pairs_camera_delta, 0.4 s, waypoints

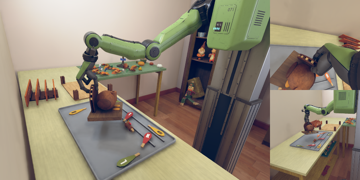R -197 -1 726, 40 83 39, -92 39 10, 15, tips 14 31 123, 23 60 124, 7 61 124, -10 43 56. Base. Camera 495, 6 -93 -37

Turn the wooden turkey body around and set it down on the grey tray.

position x=-11 y=+7 z=-11 rotation rx=+2.8 ry=-22.3 rz=-3.7 grip=-14 thumb thumb_x=+1 thumb_y=+19 thumb_z=-7 index index_x=-1 index_y=-12 index_z=-4 middle middle_x=-1 middle_y=-15 middle_z=-7 ring ring_x=+0 ring_y=+0 ring_z=+0
